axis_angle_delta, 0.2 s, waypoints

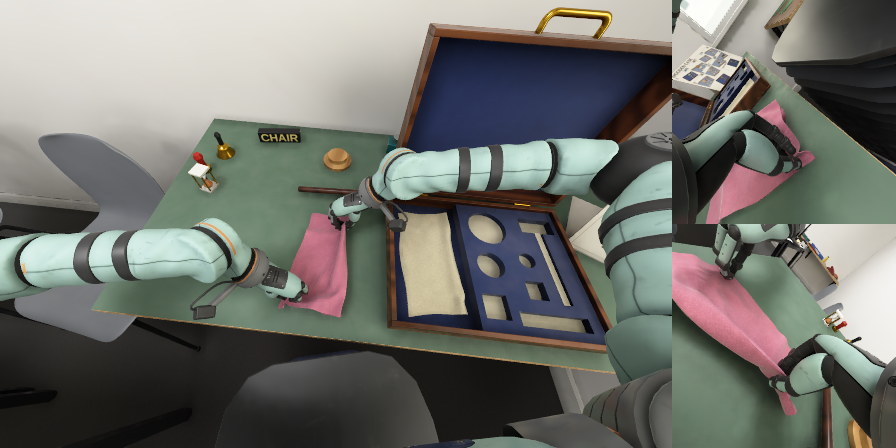R 473 -75 25, 0 0 -100, 22 97 0, 0, tips 15 33 105, 18 45 104, 4 43 103. L 323 55 13, 1 1 -100, 22 97 1, 3, tips 13 -26 106, 17 -42 103, 3 -42 102. Base. Head -7 44. Camera 200 -10 487, 52 -9 -85, -12 -99 3

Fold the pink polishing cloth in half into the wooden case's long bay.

right position: 0.0 0.0 0.0; thumb: 0.0 0.3 -0.1; index: 0.0 -0.3 -0.1; middle: 0.0 0.0 0.0
left position: 0.0 0.1 -0.4; rotation: -0.88 0.48 -0.07 0.7; gripper: 0.0; thumb: 0.1 -0.9 -0.2; index: 0.0 0.0 0.0; middle: 0.0 0.0 0.0
base: 0.0 0.0 0.0
